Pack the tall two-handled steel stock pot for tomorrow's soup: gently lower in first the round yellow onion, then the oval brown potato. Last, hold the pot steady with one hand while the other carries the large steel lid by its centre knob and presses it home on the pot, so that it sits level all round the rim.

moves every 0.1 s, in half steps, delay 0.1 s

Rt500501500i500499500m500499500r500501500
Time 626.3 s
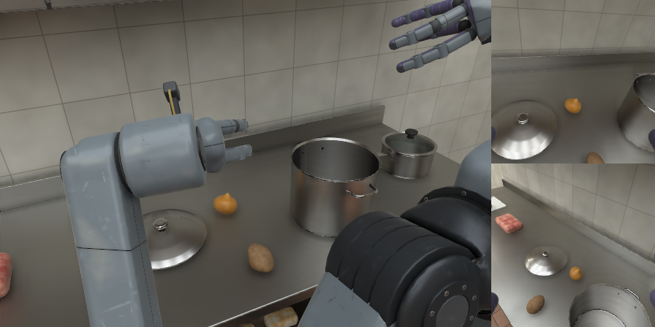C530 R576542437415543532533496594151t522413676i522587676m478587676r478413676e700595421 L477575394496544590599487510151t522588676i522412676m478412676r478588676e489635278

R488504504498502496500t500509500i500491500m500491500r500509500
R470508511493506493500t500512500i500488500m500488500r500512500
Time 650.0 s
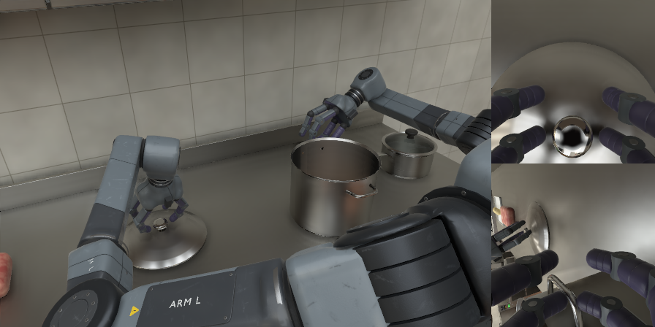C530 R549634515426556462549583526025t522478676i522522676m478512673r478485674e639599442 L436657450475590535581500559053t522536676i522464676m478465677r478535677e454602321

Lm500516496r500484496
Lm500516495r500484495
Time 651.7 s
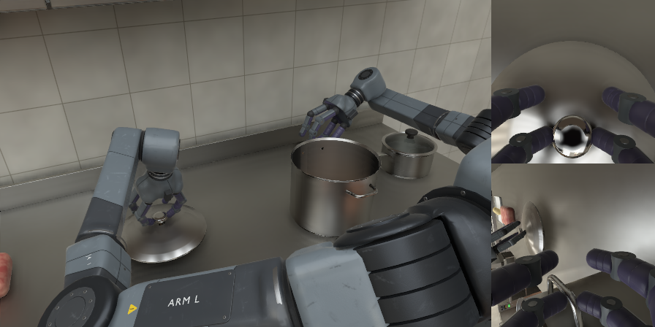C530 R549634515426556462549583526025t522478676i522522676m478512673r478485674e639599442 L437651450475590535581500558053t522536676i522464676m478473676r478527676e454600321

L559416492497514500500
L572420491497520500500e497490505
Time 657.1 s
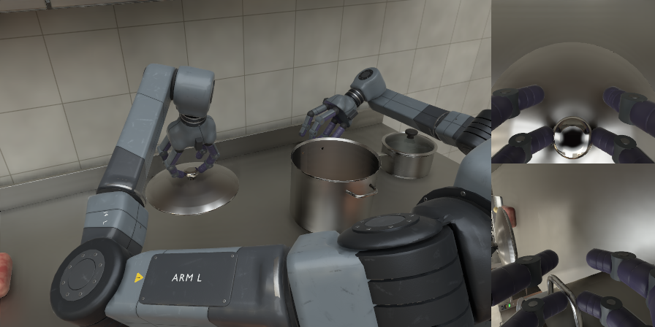C530 R549634515426555461549583526025t522478676i522522676m478512673r478485674e638599442 L463620459481590540590500543054t522537676i522463676m478473675r478527675e454595333

L590452518498518499500
L592456518500518500500
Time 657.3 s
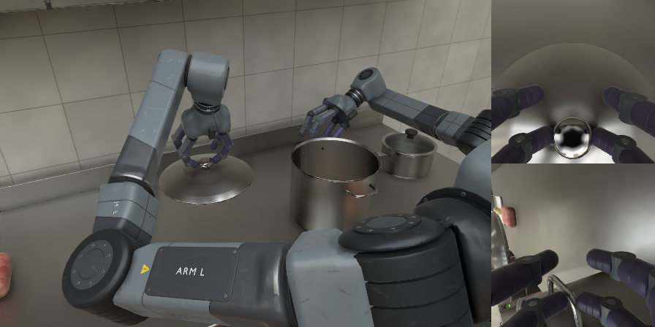C530 R549634515426555462549583526025t522478676i522522676m478512673r478485674e638599442 L473614461484590540593500537054t522537676i522463676m478473675r478527675e456595339

L595462517500518500500
L596468516500518500500
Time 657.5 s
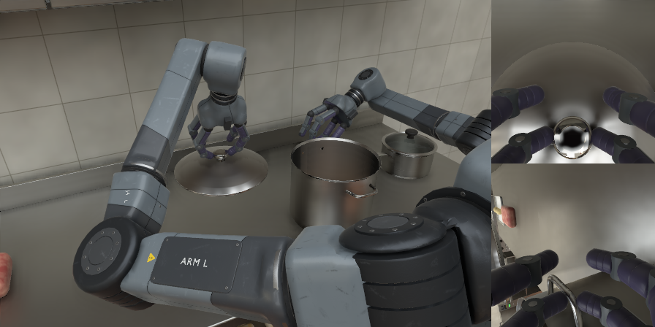C530 R549634515426555462549583526025t522478676i522522676m478512673r478485674e639599442 L483610463487590541595500530054t522537676i522463676m478473675r478527675e457594344

L598476517498518499500
L600480518498520499500
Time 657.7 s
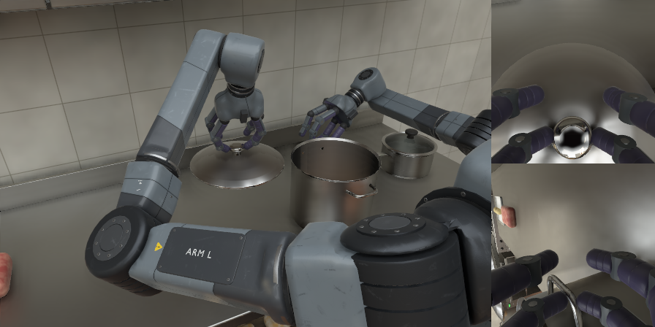C530 R549634515426555462549583526025t522478676i522522676m478512673r478485674e638599442 L494607464489590542597500523054t522537676i522463676m478473675r478527675e460594349

L598484520500520500500e532504552
L600488518501520498500
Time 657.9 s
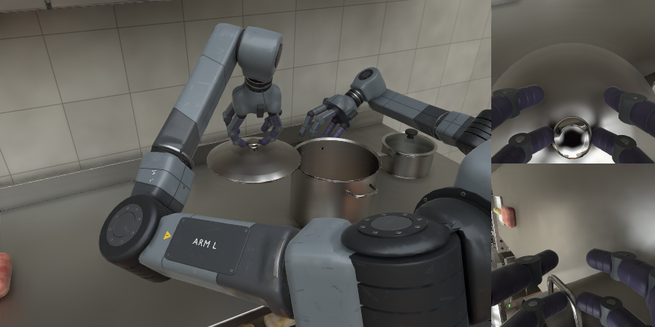C530 R549634515426555462549583526025t522478676i522522676m478512673r478485674e639599442 L502605466492590542598500518054t522537676i522463676m478473675r478527675e463593355

L600492518501520498500
L600490518500520500500
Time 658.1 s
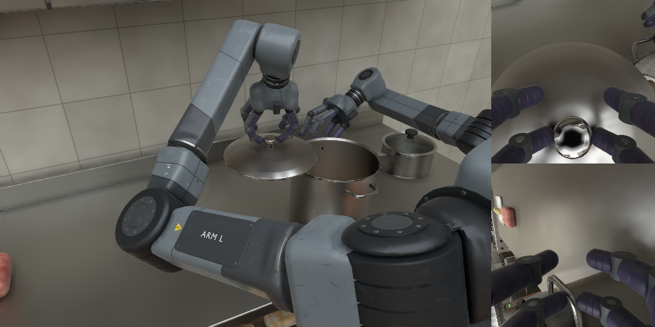C530 R549634515426555462549583526025t522478676i522522676m478512673r478485674e638599442 L516604469496590543600500508054t522537676i522463676m478473675r478527675e466594361

L600490518500518500500
L598490520500518500500
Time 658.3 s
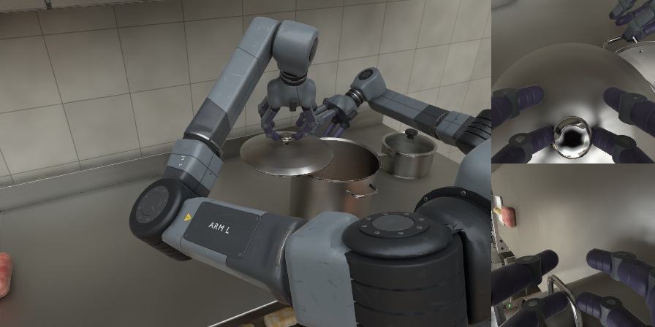C530 R549634515426555462549583526025t522478676i522522676m478512673r478485674e638599442 L527603471499590543600500501054t522537676i522463676m478473675r478527675e470593366

L595492517500518500500e544500545
L591492517501516498500e547498545
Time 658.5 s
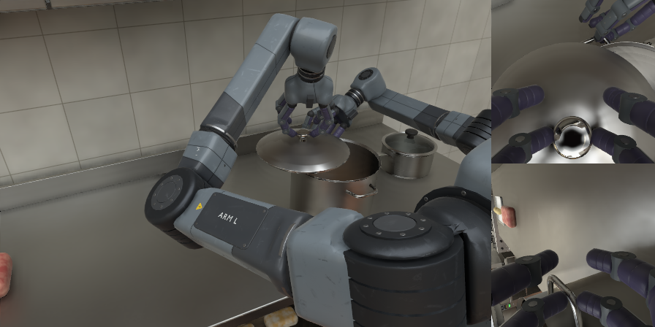C530 R549634515426555462549583526025t522478676i522522676m478512673r478485674e638599442 L538602473502590543600501494054t522537676i522463676m478473675r478527675e475592372

L583500514501512498500e543500537
L570506512500508500500
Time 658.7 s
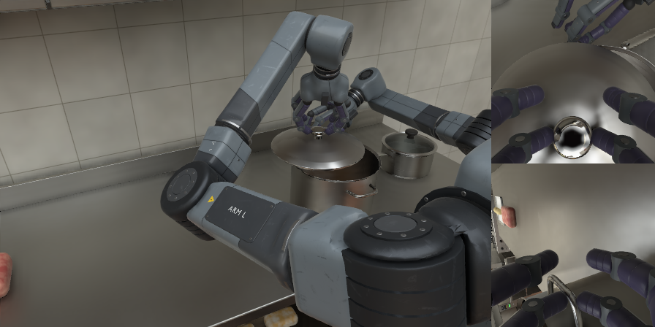C530 R549634515426555462549583526025t522478676i522522676m478512673r478485674e638599442 L548602475505590543599500489054t522537676i522463676m478473675r478527675e480592377

L555508509
L540508506
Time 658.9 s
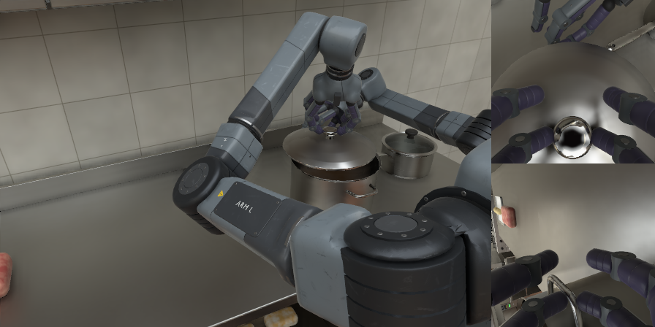C530 R549634515426555462549583526025t522478676i522522676m478512673r478485674e638599442 L554603476505590543599500487054t522537676i522463676m478473675r478527675e485592380

L522504503
hold
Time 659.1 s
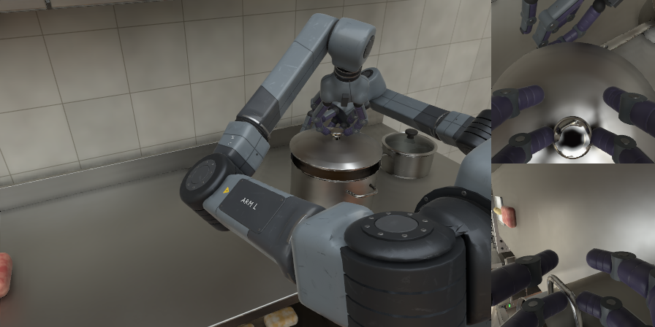C530 R549634515426555462549583526025t522478676i522522676m478512673r478485674e638599442 L559604477505590543599501486054t522537676i522463676m478473675r478527675e487591382

hold
L500498497
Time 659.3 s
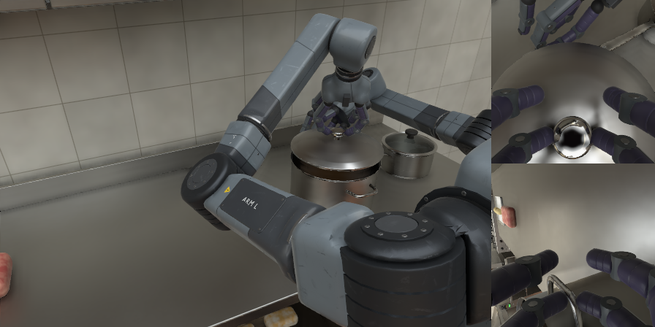C530 R549634515426555462549583526025t522478676i522522676m478512673r478485674e639599442 L559604477505590543599500486054t522537676i522463676m478473675r478527675e488591383

L501500498
L500512500
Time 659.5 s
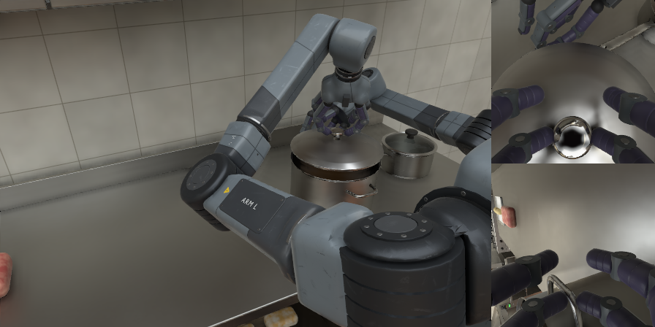C530 R549634515426555462549583526025t522478676i522522676m478512673r478485674e639599442 L559604477506590543599500486054t522537676i522463676m478473675r478527675e488592383

L500526500
L500528500
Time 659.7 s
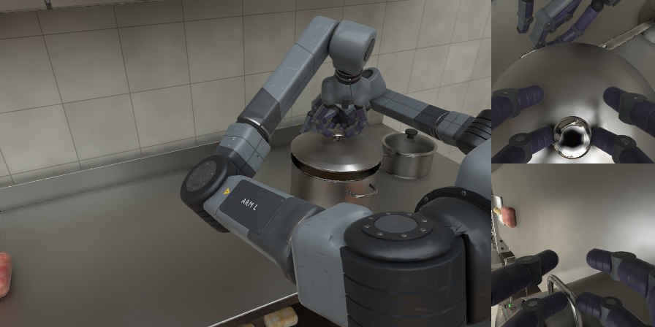C530 R549634515426555462549583526025t522478676i522522676m478512673r478485674e638599442 L559606477506590543599500486054t522537676i522463676m478473675r478527675e488592382

L498522499
L498518499
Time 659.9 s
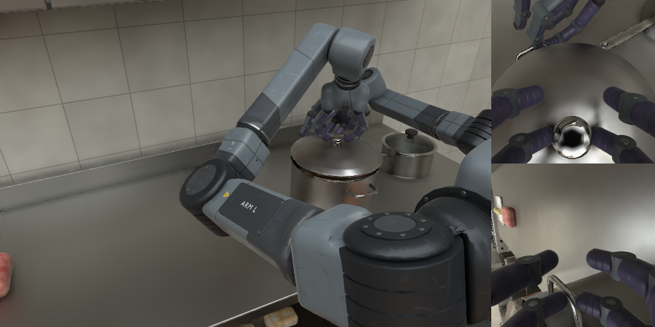C530 R549634515426555462549583526025t522478676i522522676m478512673r478485674e638599442 L560610477506590543599500486054t522537676i522463676m478473675r478527675e487594382

L500516500
L500514500
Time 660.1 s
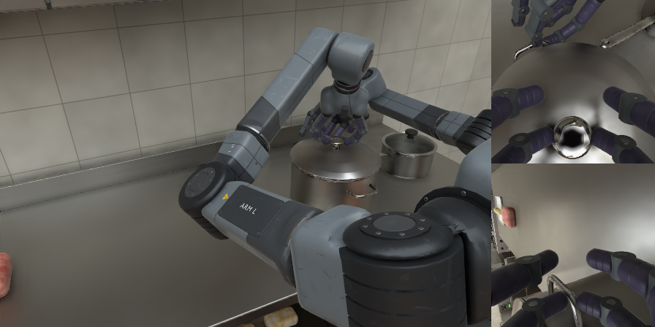C530 R549634515426555462549583526025t522478676i522522676m478512673r478485674e638599442 L559612477506590543599500486054t522537676i522463676m478473675r478527675e487595381

L498516499
L500520500
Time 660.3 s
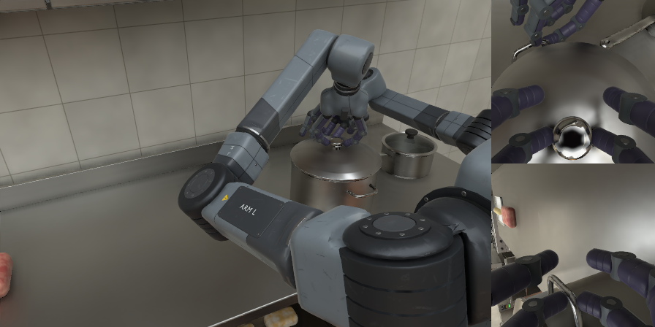C530 R549634515426555462549583526025t522478676i522522676m478512673r478485674e638599442 L559613477506590543599500486054t522537676i522463676m478473675r478526675e487595381

L500520500
hold
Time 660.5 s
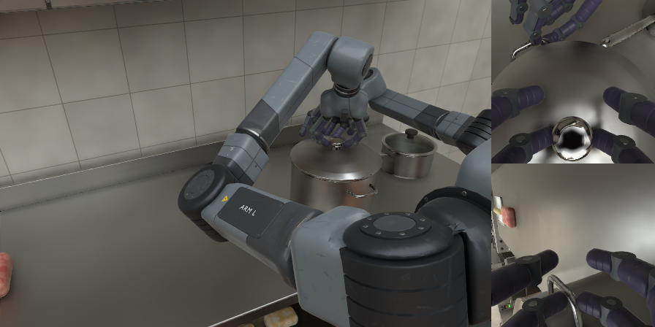C530 R549634515426555462549583526025t522478676i522522676m478512673r478485674e638599442 L559613477506590543599500486054t522537676i522463676m478474675r478526674e486596380

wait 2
R502500501m500493497r500508497 L498520499m500508498r500493498
Rm500499500r500501500 Lm500501500r500500501
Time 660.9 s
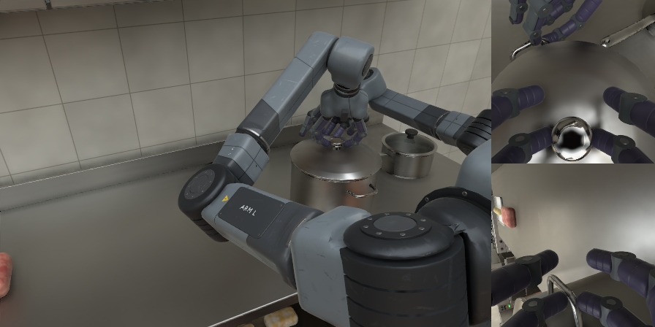C530 R549634515426555462549583526025t522478676i522522676m478512674r478485674e638599442 L560613477506590543599500486054t522537676i522463676m478473674r478526674e487595380

Rt500498500i500502500m500502500r500498500 L498516499t500502500i500498500m500499500r500501500
Rt500497500i500503500m500503500r500497500 L500512500t500503500i500497500m500497501r500503501
R500498500t500495500i500505500m500504500r500496500 L500506500t500505500i500495500m500496501r500504501
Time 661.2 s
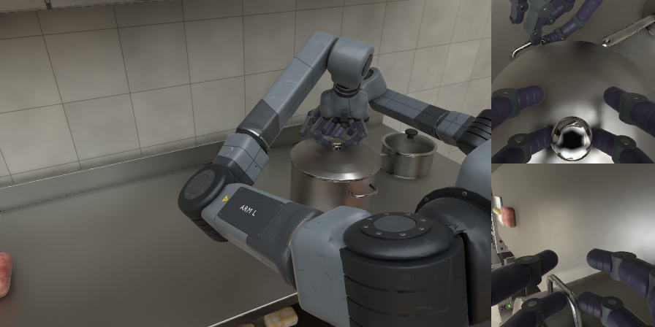C530 R550634515426556462549583526027t522476676i522523676m478514674r478484674e639599442 L560613477506590543599500486056t522538676i522463676m478473674r478526674e487596380

R502496501m500510501r500493501 L498500499t500508500i500492500m500486501r500515501e503506500
R508492506m500510501r500492501 L500490500t500509500i500491500m500478501r500524501
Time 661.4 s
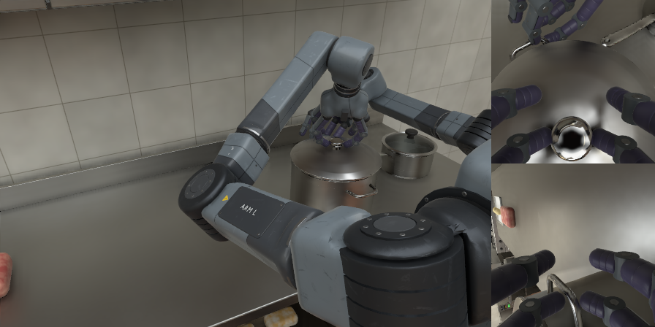C530 R550633515426556462549583526033t522473676i522526676m478516674r478482674e639599442 L559613477506590543599500486062t522541676i522460676m478471674r478528674e487595381

R518484510m500509502r500493502 L501480496t500505500i500494500m500477501r500525501
R527478514m500505501r500495501 L490464479m500490501r500512501
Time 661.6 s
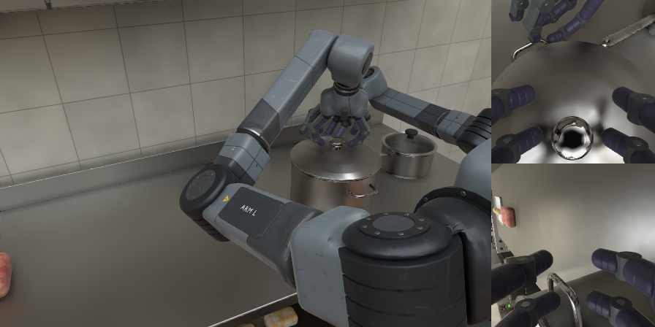C530 R550633515426556462549583526035t522472676i522527676m478522675r478478674e639598442 L559613477506590542599500486071t522546676i522455676m478461675r478538675e487596381

R535472517m500503501r500497501 L477456460m500499500r500501500
R539460517 L461464434m500504500r500496500
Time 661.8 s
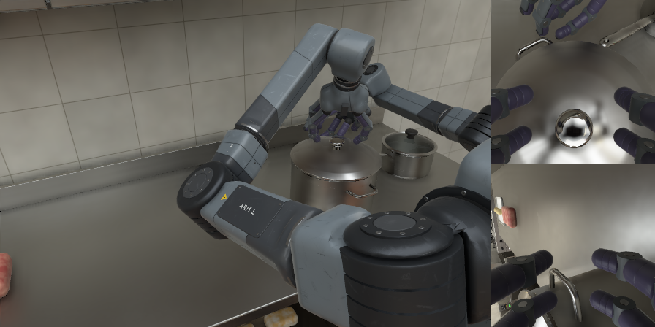C530 R554630517426556462549583526036t522472676i522527676m478526676r478474676e639597443 L558608474506590543599500486075t522548676i522453676m478449676r478551676e486594380

R542454520 L448480413m500503500
R543448522m500501500 L444490402e441516437
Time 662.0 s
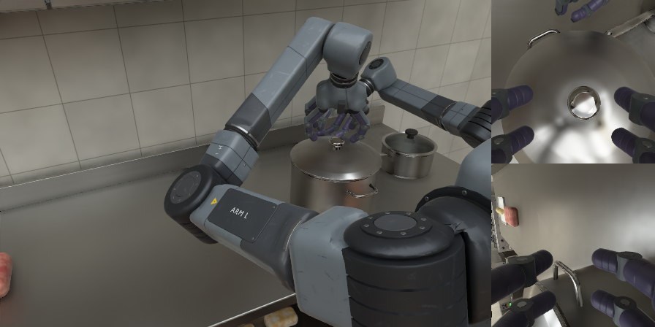C530 R559625520426555462549583526036t522472676i522527676m478527676r478473676e640594444 L553604466506590543599500486075t522548676i522453676m478452676r478549676e481594377

R541448521 L445490403e437504429
R532460517 L447490407e433484424
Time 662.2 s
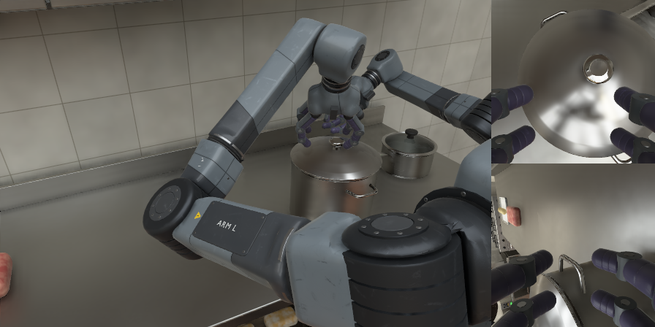C530 R564620522426556462549583526036t522472676i522527676m478527676r478473676e640590445 L547603456506590544599500486075t522548676i522453676m478453676r478548676e474596370

R522474510 L451490412e440484424
R509488504 L461494429
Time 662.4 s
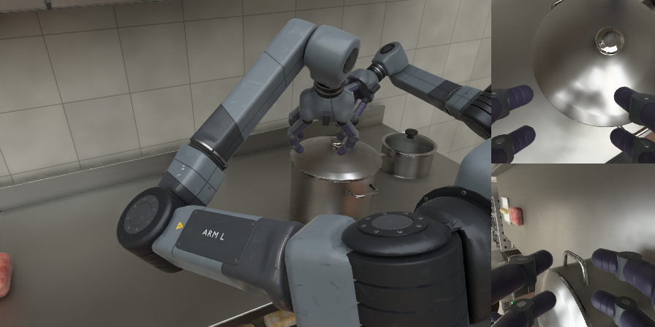C530 R567616524426555462549583525036t522472676i522527676m478528676r478473676e640585446 L541602446506590544599500486075t522548676i522453676m478453676r478548676e467594361

R503496502 L473496452
L486498478
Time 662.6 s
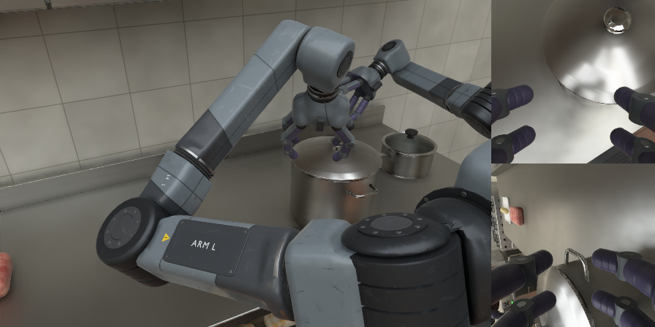C530 R568615524426556462549583526036t522472676i522527676m478528676r478473676e639583446 L538601440506590544599500486075t522548676i522453676m478453676r478548676e462593354

hold
L502502501
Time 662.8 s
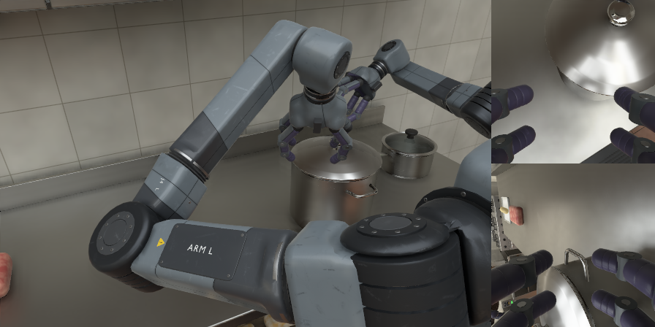C530 R568615524426556462549583526036t522472676i522527676m478528676r478473676e639583446 L536601437506590543599500486075t522548676i522453676m478453676r478548676e460593351

hold
hold
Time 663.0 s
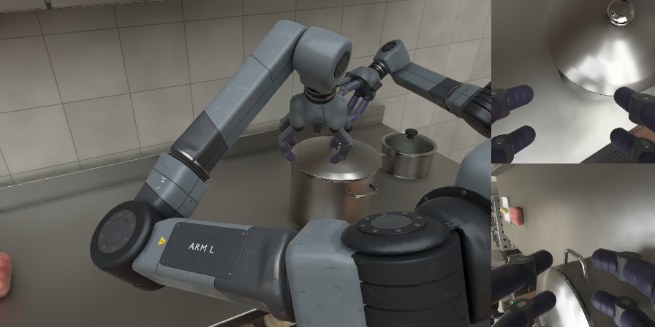C530 R568615524426556462549583526036t522472676i522527676m478528676r478473676e639583446 L537601437506590543599500486075t522548676i522453676m478453676r478548676e461593351

hold
R498498499
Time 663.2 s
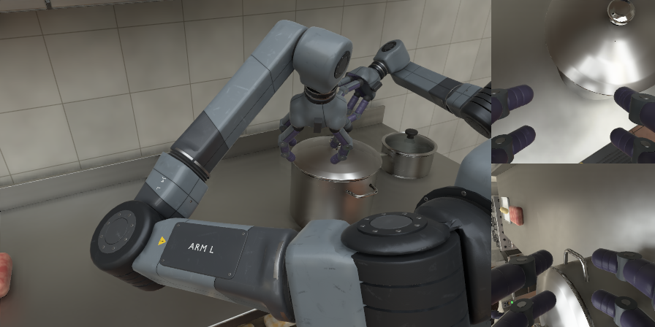C530 R568615524426556462549583526036t522472676i522527676m478528676r478473676e639583446 L537601437506590543599500486075t522548676i522453676m478453676r478548676e461593351

L498500499
hold
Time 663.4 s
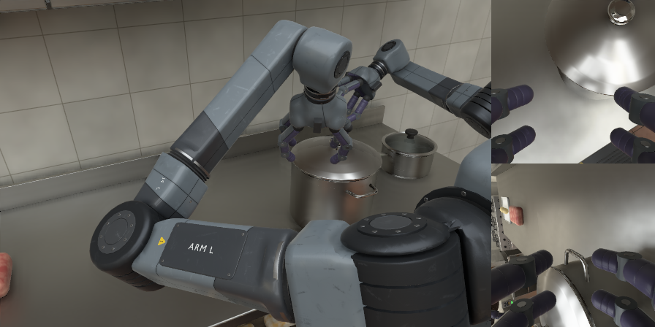C530 R568615524426556462549583526036t522472676i522527676m478528676r478473676e639583446 L536601437506590543599500486075t522548676i522453676m478453676r478548676e461593351

hold
hold
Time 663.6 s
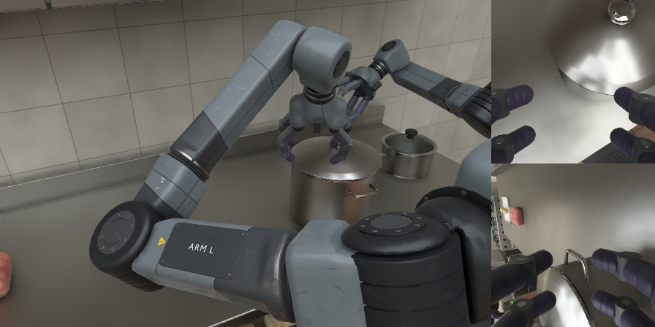C530 R568615524426556462549583526036t522472676i522527676m478528676r478473676e639583446 L536601437506590543599500486075t522548676i522453676m478453676r478548676e460593351

hold
hold
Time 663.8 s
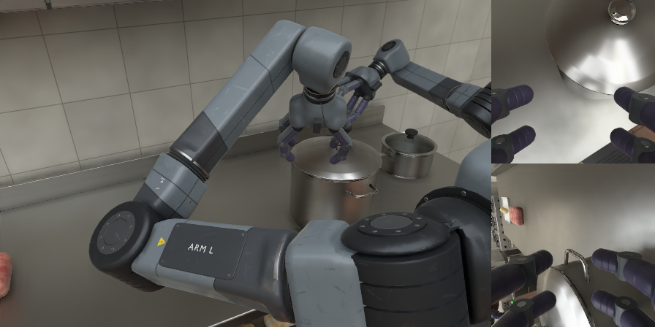C530 R568615524426556462549583526036t522472676i522527676m478528676r478473676e639583446 L536601437506590543599500486075t522548676i522453676m478453676r478548676e460593351

hold
hold
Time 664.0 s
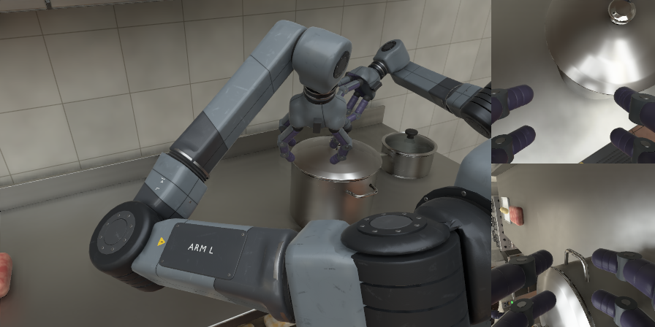C530 R568615524426556462549583526036t522472676i522527676m478528676r478473676e639583446 L536601437506590543599500486075t522548676i522453676m478453676r478548676e460593351

hold
hold
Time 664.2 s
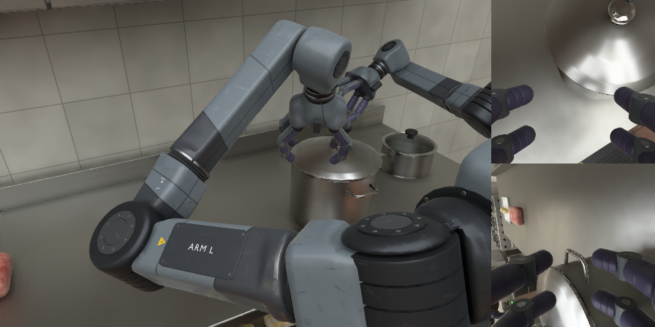C530 R568615524426556462549583526036t522472676i522527676m478528676r478473676e639583446 L536601437506590543599500486075t522548676i522453676m478453676r478548676e460593351

hold
hold
hold
hold
L500500500
done
